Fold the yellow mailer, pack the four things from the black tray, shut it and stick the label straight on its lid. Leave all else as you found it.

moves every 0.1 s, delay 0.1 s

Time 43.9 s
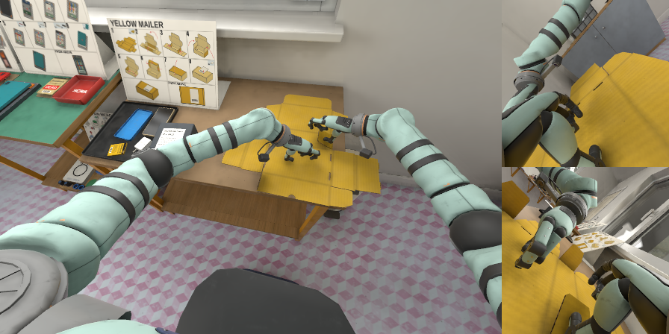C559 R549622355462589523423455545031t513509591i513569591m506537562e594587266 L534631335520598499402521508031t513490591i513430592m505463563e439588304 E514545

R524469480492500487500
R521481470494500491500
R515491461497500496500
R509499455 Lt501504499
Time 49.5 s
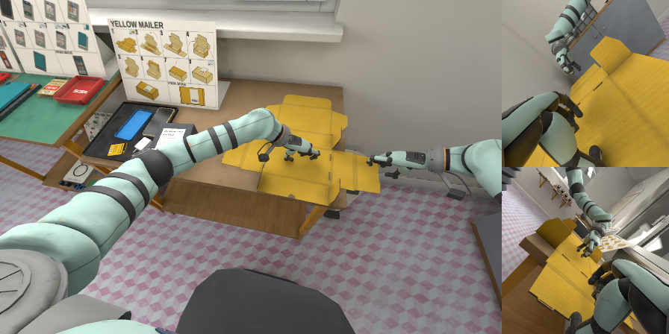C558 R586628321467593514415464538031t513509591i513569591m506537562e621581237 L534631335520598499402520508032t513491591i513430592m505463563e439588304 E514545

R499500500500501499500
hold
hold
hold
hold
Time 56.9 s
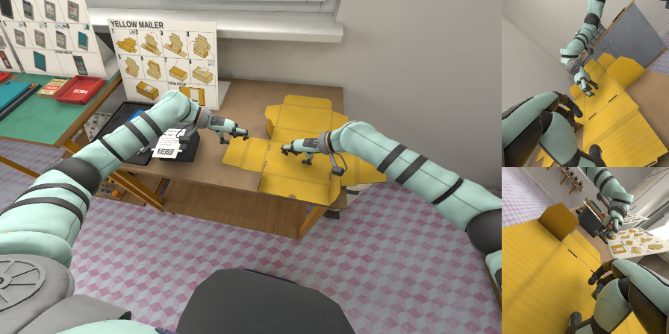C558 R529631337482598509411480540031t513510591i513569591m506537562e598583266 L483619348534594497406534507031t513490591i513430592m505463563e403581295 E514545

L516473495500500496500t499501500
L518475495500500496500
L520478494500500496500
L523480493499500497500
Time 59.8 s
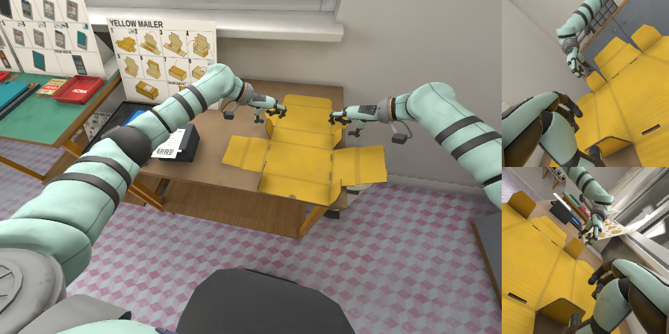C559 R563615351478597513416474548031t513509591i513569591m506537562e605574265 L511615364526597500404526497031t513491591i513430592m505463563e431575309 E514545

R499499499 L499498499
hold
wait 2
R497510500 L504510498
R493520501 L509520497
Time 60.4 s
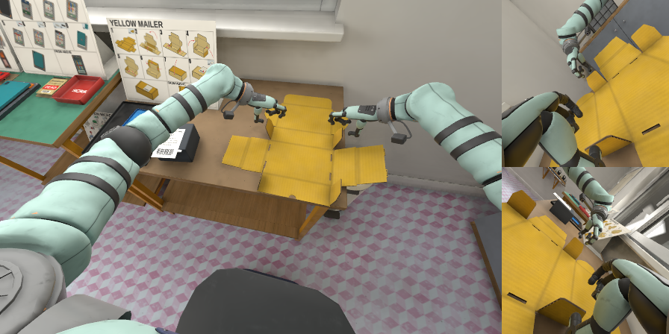C559 R563615351478597513416474548031t513509591i513569591m506537562e605574265 L511615364526597501404526497031t513491591i513430592m505463563e431575309 E514545

R486512503501500502500 L515513495500500498500
R479499504502500503500 L520500493501499496500e512502500
R480497503504500505500 L518497493501499494500
R483500502505500507500 L515500493500500492500
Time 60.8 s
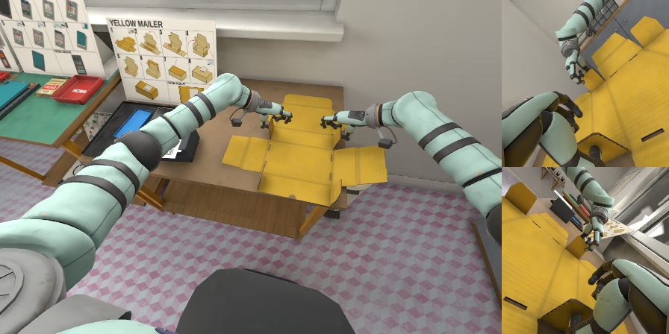C559 R557621353475596514417472548031t513509591i513569591m506537562e600577266 L517621363529596501404529497032t513491591i513430592m505463563e436578308 E514545

R485504502505500508500 L514504494500500491500
R487506502505501508500 L514506495501500491500
R489509501504501507500 L511508496501500492500
R490510501504500506500 L508509496500500493500
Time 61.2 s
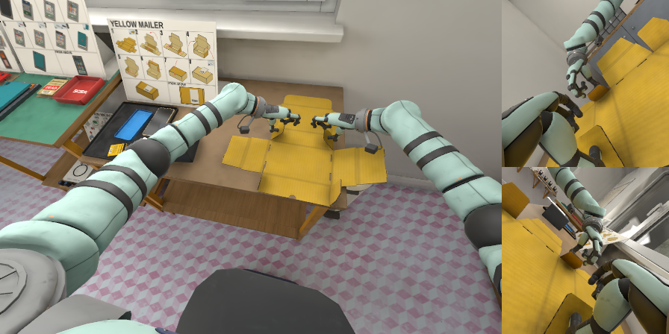C559 R550623355465591521421459546031t513509591i513569591m506537562e596583266 L524623361541591501409541497032t512491591i513430592m505463563e440583306 E514545

R493510500503500505500 L505510497500500494500t501500500
R496509499502500504500 L503510497501500495500
R498506499 L501506498
R499503499 L500503498500500499500
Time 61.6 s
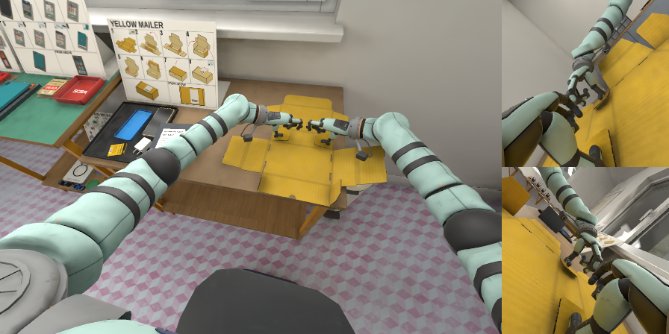C559 R547627356457587524425451544031t513509591i513569591m506537562e591588266 L527627360549587501413549498031t513491591i513430592m505463563e444588303 E514545

R499503499 L500504499
hold
R499503500500500501500
R500500499500500500500t502499500 L499500500
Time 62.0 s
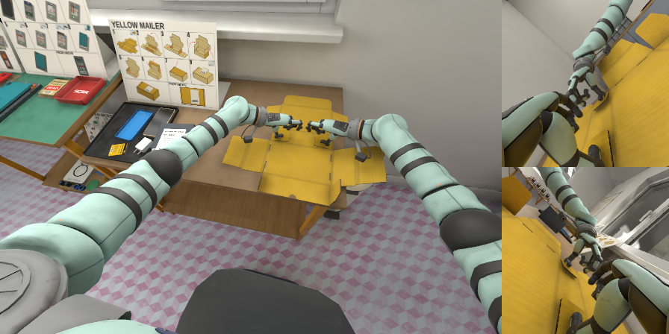C558 R547628357458587525425451544030t512510591i513569591m506537562e591588267 L527628361550587502413550498030t512490591i513430592m505463563e445588304 E514545

R504486498498500497500e513490500 L492482501500500505500t502502501
R509469495496500493500 L482462501500500511500
R508462488495500490500 L471456497500500515500
R503467482493499489500 L462463493499500517500t499500500
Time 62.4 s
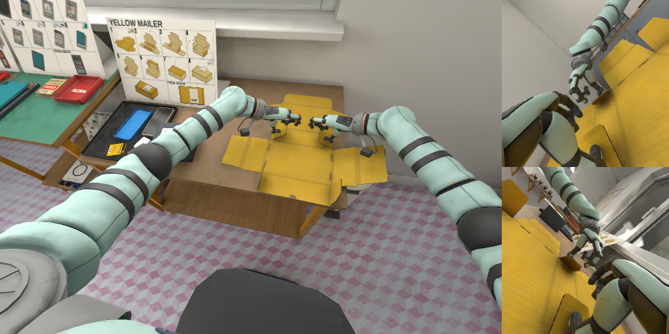C559 R549622354463590522422457545031t513509591i513569591m506537562e597583265 L523620360542591502409542498032t514491591i513430592m505463563e437583305 E514545

R495477478493498489500t499500500 L454477491499502511500
R487487477494497491500 L449491490499504503500e461492493
R477497477496495494500 L447500489499505499500e461499487
R470506477498493496500 L446504489499505498500
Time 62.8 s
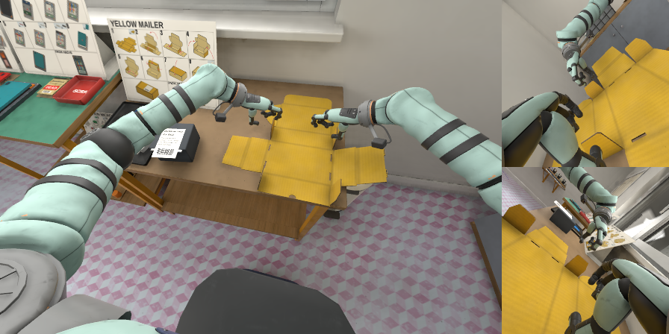C559 R548612346477596513416474547031t513509591i513569591m506537562e606573265 L504611358527596501404527500032t513491591i513430592m505463563e419574307 E514545

R468514479499494497500 L448508487499505498500
R469522483499496498500 L452514486499505498500
R473528489 L466528486
R478530494 L482539487
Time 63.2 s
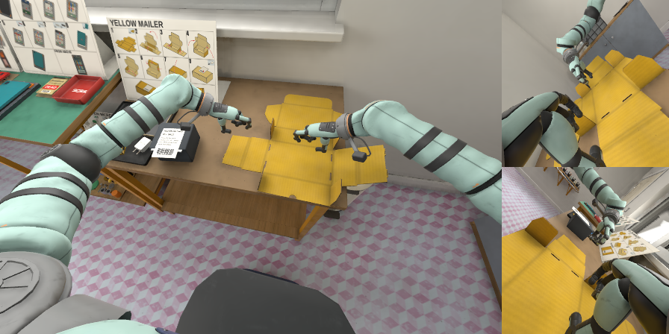C559 R535619338482598509411479540031t513509591i513569591m506537562e604575265 L482615352531595498405531506032t513491591i513430592m505463563e404576298 E514545

R488519498 L493527491
L498508496
hold
hold
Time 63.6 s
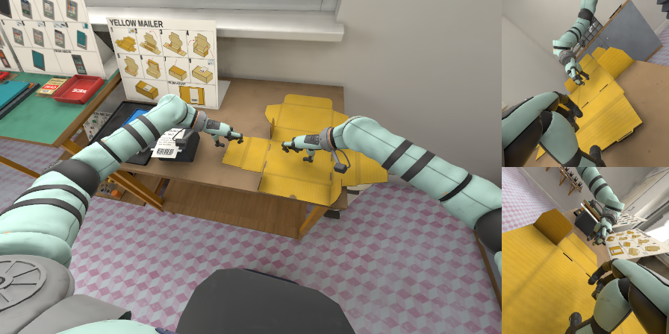C559 R529627336481598509411479540031t513509591i513569591m506537562e600580266 L477626349531595498405531507032t513491591i513430592m505463563e403581293 E514545

hold
hold
L501498500
R501498498
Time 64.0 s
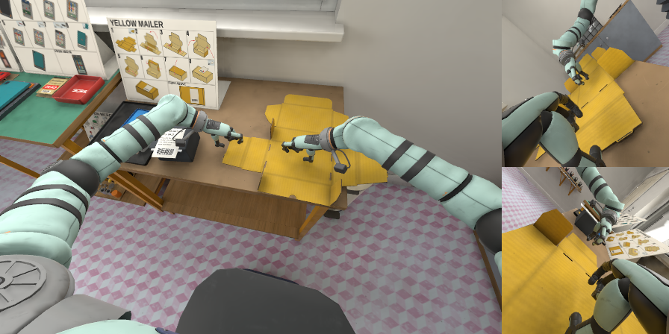C559 R529627336481598509411479540031t513509591i513569591m506537562e600580266 L477626349531595497405531507032t513491591i513430592m505463563e403581294 E514545

hold
hold
hold
R500504499 L500505499501500502500
R501510499 L500512499501500503500
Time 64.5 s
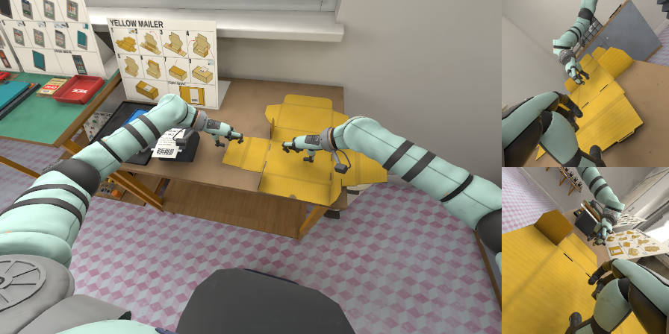C559 R529627336481598509411479540031t513509591i513569591m506537562e600580266 L477626349531595497405531507032t513491591i513430592m505463563e403581294 E514545

R501511499e495504501 L501511498500500502500
R500508499 L502507498
L504503498
L507502498t499500500
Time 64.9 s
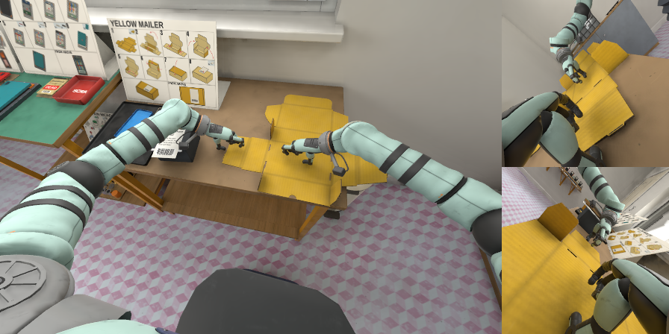C559 R529631337481598509411479540031t513510591i513569591m506537562e599582266 L477631349528596498404528507032t513491591i513430592m505463563e405583294 E514545

L508502498
Rt501499500 L507502498
R500504499 L506501498
Rt501499500
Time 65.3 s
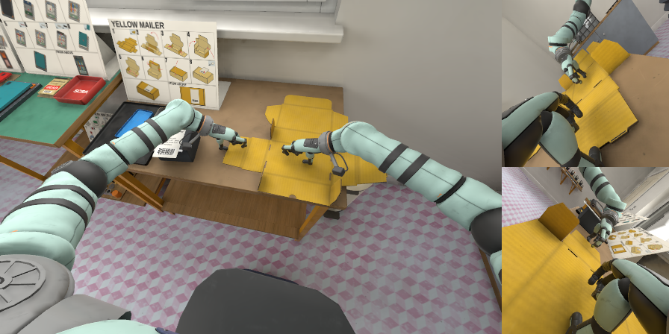C558 R529631337482598509411480540030t512510591i513569591m506537562e599582267 L480631349527596498404527507033t512492591i513430592m505463563e406584295 E514545

L505499499500500498500t501498499
L504497498500500497500t501497499
Rt502499500 L504494498499500497500
L505491498499500497500t502496499
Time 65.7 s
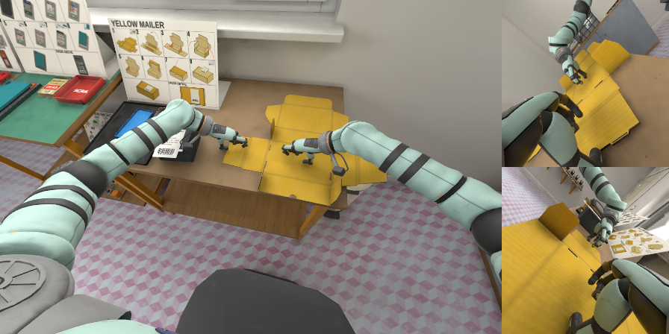C558 R529631337482598509411480540031t512510591i513569591m506537562e599582266 L480631349528596499404528507034t511493591i513430592m505463563e406584295 E514545

L506487498500500496500
Rt502498500 L505485498500500495500
L506482498499500494500t502496499e499497501
L507481497499500494500e499496501
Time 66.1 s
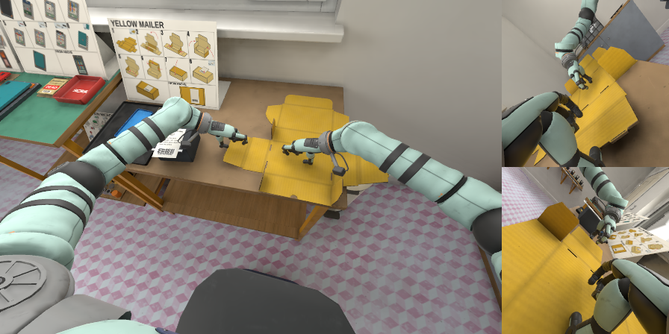C559 R529631337482598509411480540031t513509591i513569591m506537562e599581266 L481626349533594498406533507032t512492591i513430592m505463563e405583294 E514545

L506487498500500496500t501497499e500499501
L504495498
hold
L503498499499500499500t501499499
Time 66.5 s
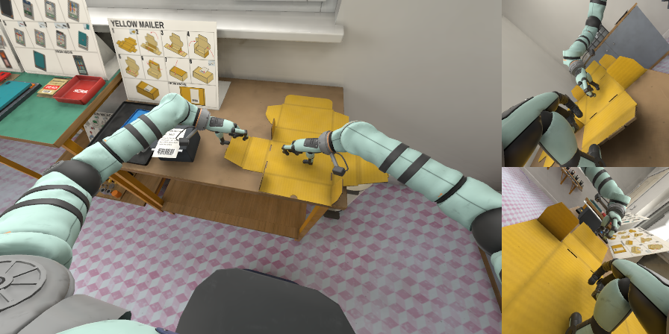C559 R529631337482598509410480540031t513509591i513569591m506537562e599581266 L482621348538592498408538507030t513490591i513430592m505463563e403582294 E514545

hold
hold
L505492498500500498500
Rt502499501 L507486497t501500500
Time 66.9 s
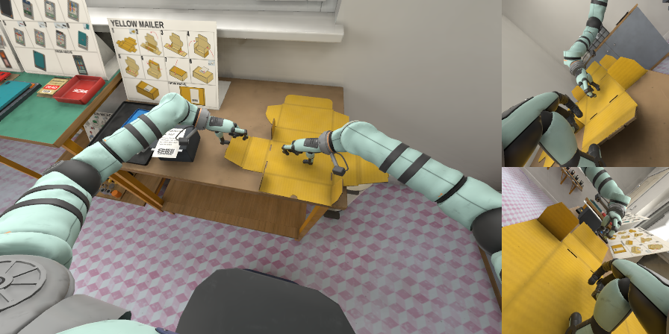C559 R529631337482598509410480540031t513509591i513569591m506537562e599581266 L482621348539592497408539507030t513489591i513430592m505463563e404582294 E514545

L510482496500500498500
L512481496500500497500t501501500
L514480495499500497500
Rt501498500 L516479495499500497500
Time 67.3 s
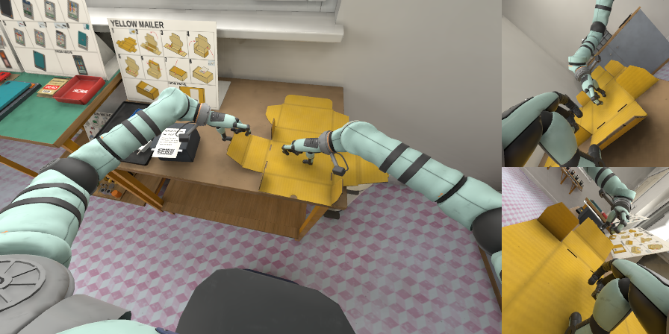C559 R529631337482598509411480540031t513509591i513569591m506537562e599581266 L485614347541591498409542507031t513490591i513430592m505463563e403580295 E514545

L519479494500500497500
L522480494500500497500
L526482493
L530483492500500498500
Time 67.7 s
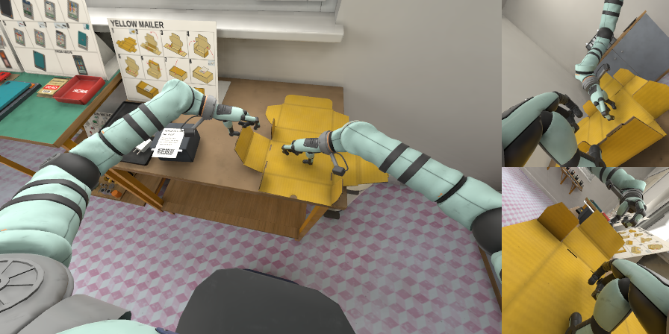C559 R529631337482598509411480540031t512509591i513569591m506537562e599581266 L493606345545589497411545507031t513491591i513430592m505463563e405579297 E514545

L531487492t500501500
L529490492
L516482495500500501500e507488510
R500501499 L502475499500500503500
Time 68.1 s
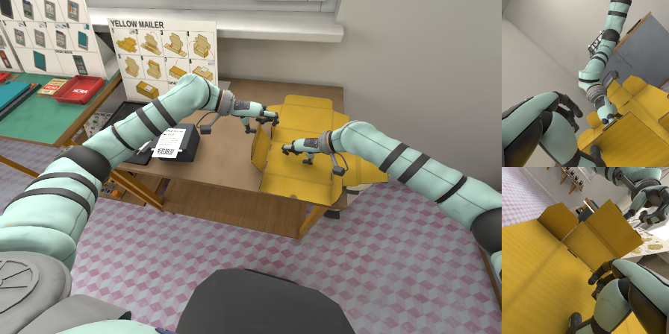C559 R529631337482598509411480540031t512509591i513569591m506537562e599581266 L506600342546589497412546507032t513491591i513430592m505463563e410578301 E514545

R501485498 L497481503500500505500
R503466497 L497492505501500505500
R508456495500499501500t500501500 L498496505501500505500
R513456491t499501500 L499497504500500506500
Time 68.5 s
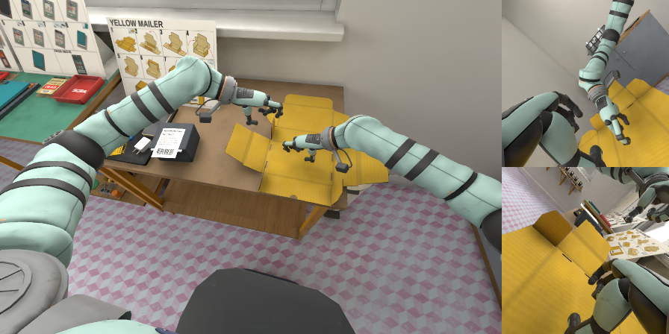C559 R530624336482598509411480540032t514508591i513569591m506537562e601578266 L506593343541591497409541507032t513491591i513430592m505463563e410570304 E514545

R520462487 L499498505500499506500
R526466484 L499498505501499506500
R528468483 L498498505501500506500
R527471484 L498498505501500505500
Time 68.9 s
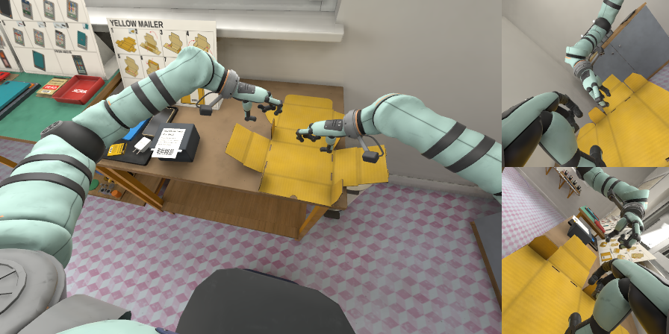C559 R538607331481598509410479539031t513509591i513569591m506537562e611568262 L505593345532595498406532506032t513491591i513430592m505463563e412566306 E514545

R517482489
L500499500500500501500
hold
R499499499
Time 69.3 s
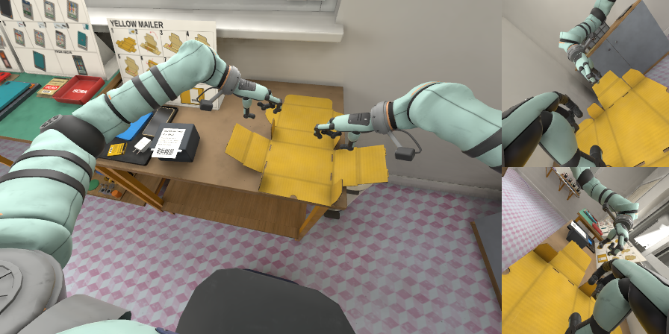C559 R545600327481598509410479539031t513509591i513569591m506537562e617564257 L505593347528596498404528507032t513491591i513430592m505463563e413565308 E514545

hold
Lt500501503i500498504m500500503
Lt502506509i501492510m499498517
Lt500512512i503485512m499481535
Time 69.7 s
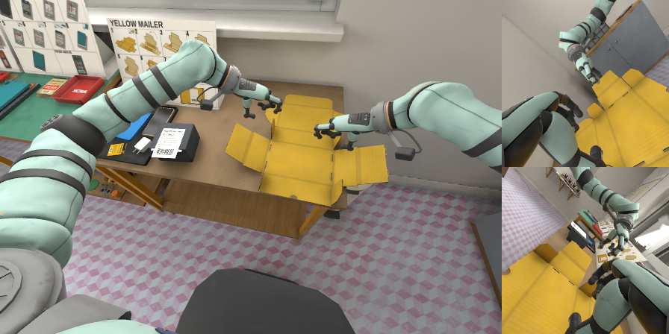C559 R545600327481598509410479539031t513509591i513569591m506537562e617564257 L505593347528596498404528507033t513492593i513428594m505464565e413564307 E514545

Lt499516509i504487508m499454537
Lt500512504i504490502m499455525
Lt500508500m499465508
Lt499503500i501498500m500483501
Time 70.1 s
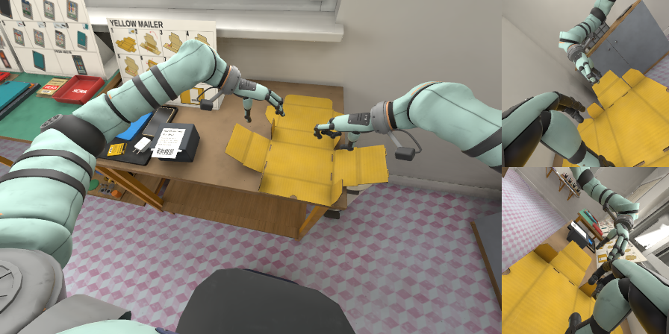C559 R545600327481598509410479539031t513509591i513569591m506537562e617564257 L505593347528596498404528506078t514508604i517412604m504422605e413564307 E514545

Lt499502500
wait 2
Rt500500502i500502504m499500503
Rt501495508i501508510m499503517
Rt502488512i502515513m498521536
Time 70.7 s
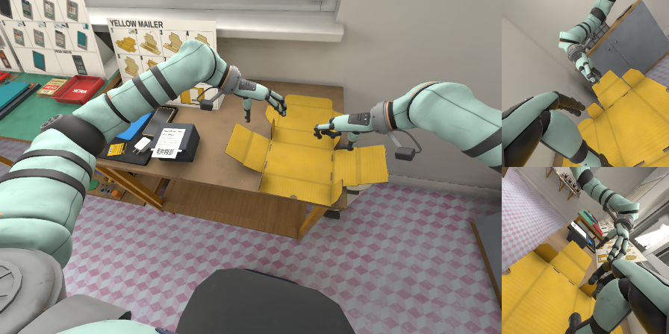C559 R545600327481598509410479539032t513509592i513570592m506537563e617564257 L505593347528596498404528506081t513511603i518411604m504411606e413564307 E514545

Rt500483510i504516509m498542539
Rt500486504i504509503m499549525
Rt500493501i503504500m500531508
Rt499497500m500518500
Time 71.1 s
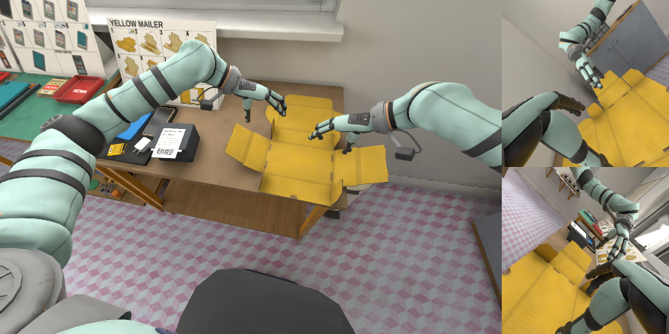C559 R545600327481598509410479539075t514492604i516588604m503572605e617564257 L505593347528596498404528506081t513511603i518411604m504411606e413564307 E514545

hold
hold
R504499489505499495500t500506501i500498501m500498500 L504503506500502504500t500498500i500505501m500502499
R508501479511498490500t500511501i500492501m500491500 L508507513499505509500t500492501i500511501m500507499
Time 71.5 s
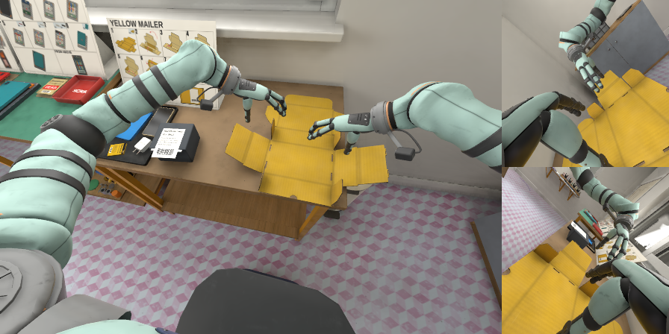C559 R545600327481598509410479539080t513490603i518589604m503589606e617564257 L505593347528596498404528506081t513511603i518411604m504411606e413564307 E514545

R509501476513498489500t500515501i500489501m500489500 L510508515498505510500t500487501i500514501m500511500
R509501475513497490500t500513500i500487500m500489500 L510508515499505510500t500485501i500512500m500512500
R508502475513497489500t500511500i500489500m500489500 L509509515500505510500t500487500i500511500m500513500
R508502476512497489500t500512500i500488500m500488500 L508509515499505510500t500488500i500511500m500512500
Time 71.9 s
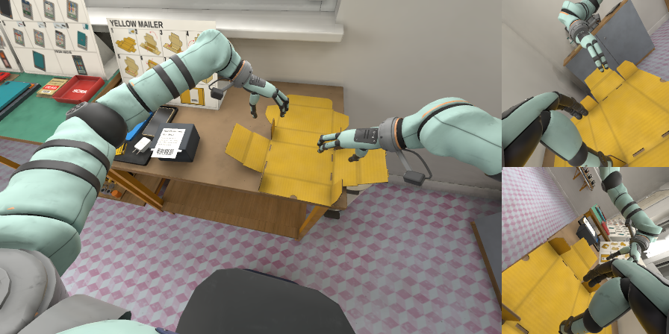C559 R550601318496596526407487533061t513504605i517578605m503579606e623561247 L508597354514599494402515514063t513499604i517425605m504421605e426562313 E514545

R507503478512497489500t500508500i500488500m500488500 L507511513499504510500t500488500i500512500m500512500
R506508480513497489500t500506500i500489500m500488500 L507515511500503508500t500489500i500505500m500512500
R504519485514498492500t500504500i500495500m500494500 L504522506499502505500t500497500i500505500m500505500
R502528490514500495500i500496500m500495500 L501525502t500497500m500504500
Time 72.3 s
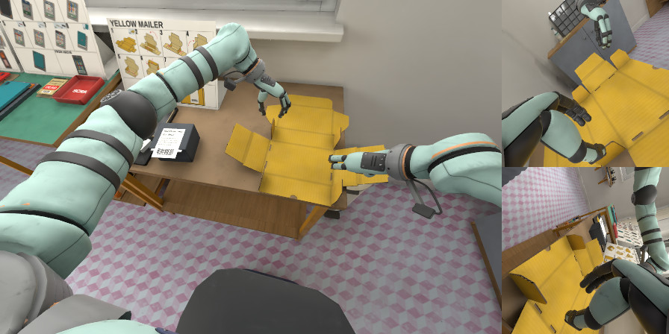C559 R553603309510589545404497527037t513515605i517563605m503564606e628560238 L511603360500600491402501520035t513485605i517438605m504436605e442559315 E514545

R500519495509500497500t500503500 L499516500500500501500i500503500m500501500
R499505498t500505499i500495499m500497499 L499504499t500489498i500508498m500504499
R499499499501500499500t500501500i500499500m500499500 Lt500499500i500502500m500501500
Rt500501500 Lt499500500i500499500
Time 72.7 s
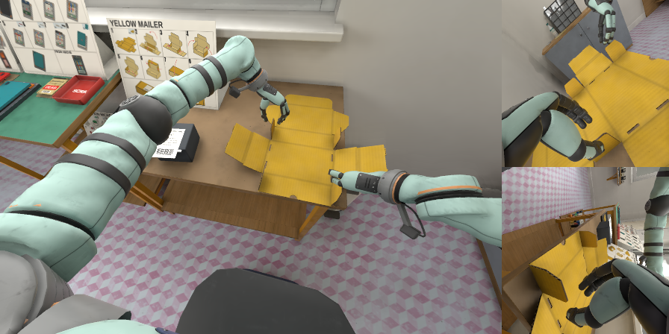C559 R554611307514581557404498526028t513518605i517559605m503560605e627568232 L511611361497599490402499521027t513481604i517442605m504440605e447562315 E514545

L499499498t500503501
hold
Lt500501500
hold
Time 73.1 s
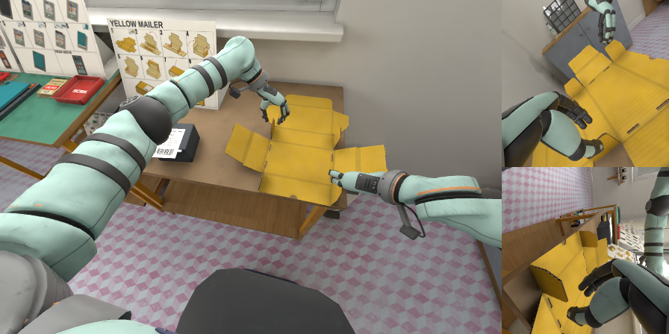C559 R554611307514581557404498527027t513519604i517559605m503559606e627568232 L511611361497599490402499521027t513481605i517441605m504440605e447562315 E514545

R499499499 L498498498
R498499499 L498497498
hold
hold
hold
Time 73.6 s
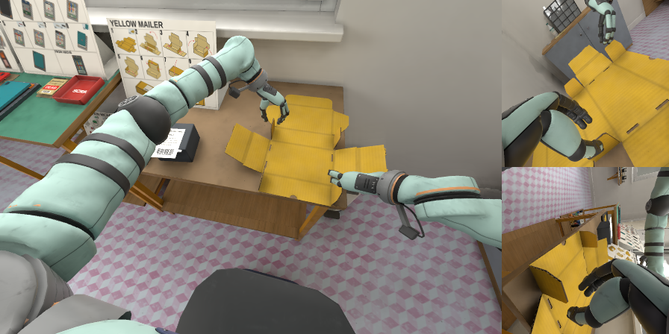C559 R554611307514581557404498527027t513519604i517559605m503559606e627569232 L511611361497599490402499521028t513481604i517441605m504440605e446562315 E514545

R499506499 L499507499
R499515499 L498515499
R499518499 L498517499
R499516499 L498516499
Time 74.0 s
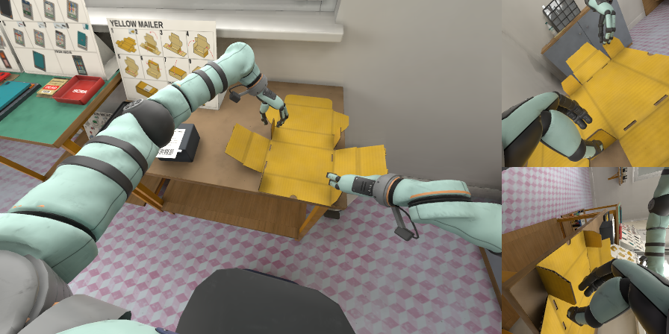C559 R554616307514581557404498526027t513519604i517559605m503559606e627571232 L511615361497599490402499521028t513481604i517441605m504440605e447564314 E514545

R499509499 L499509498
L499502498
hold
hold
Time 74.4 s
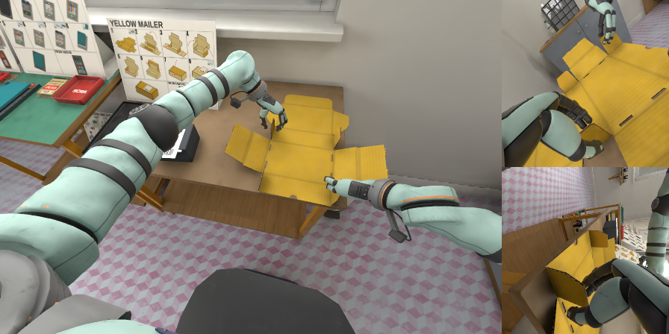C559 R554619307514581557404498527027t513519604i517559605m503559606e626574231 L511619361497599490402499521028t513481604i517441605m504440605e449566313 E514545

Rt500503500i500497500m500496500 Lt500497500i500502500m500503500
Rt500505500i500495500m500494500 Lt500495500i500505500m500505500
Ri500495500 Lt500495500
Rt500505500i500495500m500494500 Lt500495500i500505500m500505500
Rt500504500i500495500m500494500 Lt500496500i500505500m500505500
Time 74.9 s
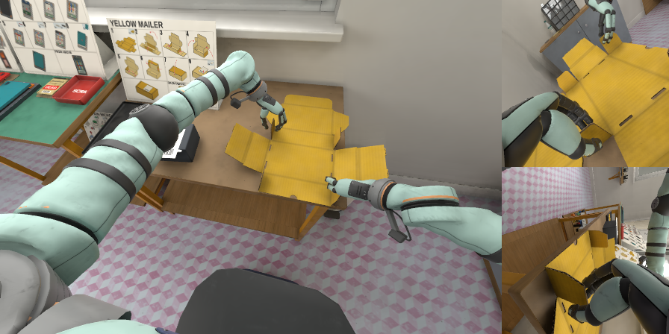C559 R554619307514581557404498527019t513523604i517555605m503554606e626574231 L511619361497599490402499521020t513477604i517445605m504444605e449566313 E514545

Rt500504500i500494500m500494500 Lt500496500i500505500m500505500
Rt500504500i500494500m500494500 Lt500496500i500505500m500505500
Rt499504500i500494500m500494500 Lt500496500i500505500m500505500
Rt499505500i500494500m500494499 Lt500496500i500505500m500505500
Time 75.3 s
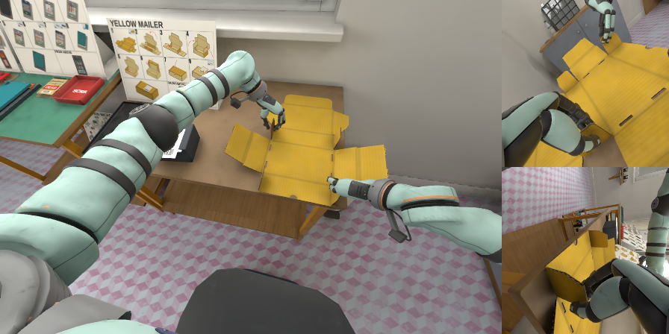C559 R554619307514581557404498527008t513528605i517549606m503548606e626574231 L511619361497599490402499521010t513473604i517450605m504450605e449566313 E514545

Rt500505500i500494499 Lt500496500i500505500m500505500
Rt500505500i500496499 Lt500495500i500505500m500505500
Rt501512496i500491497m501496498 Lt500495500
Rt503524488i499484492m501492495 Lt501488495i500508496m500504497
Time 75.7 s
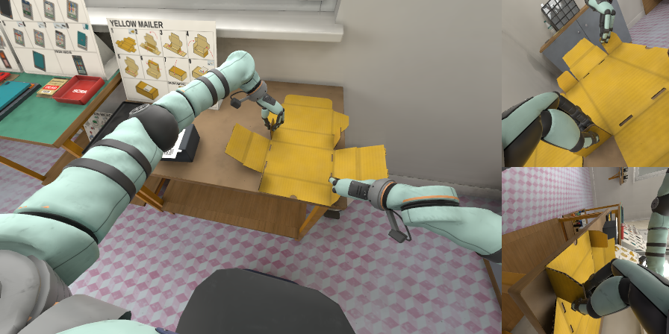C559 R554619307514581557404498527000t513530605i518544606m503543606e626574231 L511619361497599490402499521001t513469605i517455606m504455606e449566313 E514545

Rt505533481i498477487m501488493 Lt503476488i499515492m500508495
R499499500499501500500t504531481 Lt505468480i498521487m500511492
R497499501496501501500t504532482m501488494 L499498498504500499500t504469482m500511494
R496499502493500502500i498478488 L498499497508500498500
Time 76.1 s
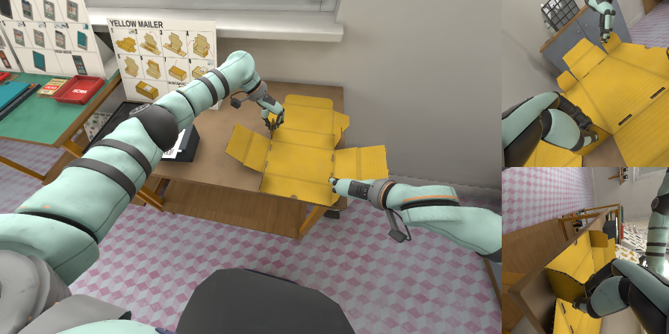C559 R554620307514581557404498527000t513533604i517542605m504542605e626574231 L511619361497599490402499521000t513467604i517457605m504456605e449566313 E514545

R498499504488500503500 L496499494512500497500t504469482e470504499
R500499506483500504500 L496499491516500495500i498520489m497511494
R501500509481500504500 L497500489518501495500
R502501510481500505500 L497500490518501495500
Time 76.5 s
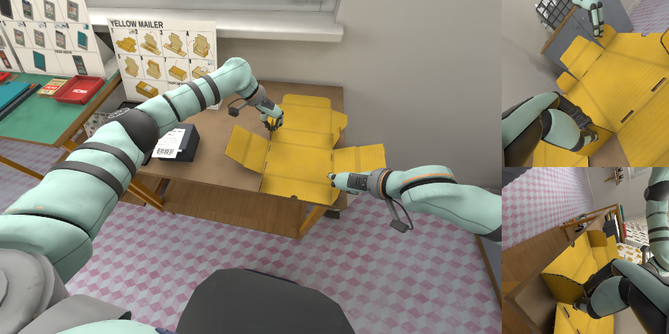C559 R553619309510590542404498527000t512532604i518541605m502542605e625569239 L510619360502600508402500520000t513467604i518458605m507457605e436568313 E514545

R503503510481500505500 L497502490518500495500
R503504510481500505500 L498503489518500495500
R502505510481500504500 L498504489518500495500
R502506510481500504500 L497505490518500495500
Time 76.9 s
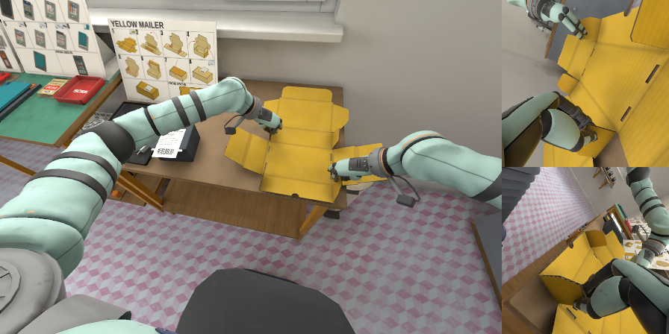C558 R554619312504599515404499527000t512532604i518541605m502542605e623564248 L510619357509593536402501521000t512466604i518457605m505456605e423572310 E514545

R502507510481500505500 L497505491518501496500
R502508510481501505500 L497506490518501496500
R502508508482501504500 L498506490518500495500t507470483i498521488
R501509507485500503500 L497507490517500496500
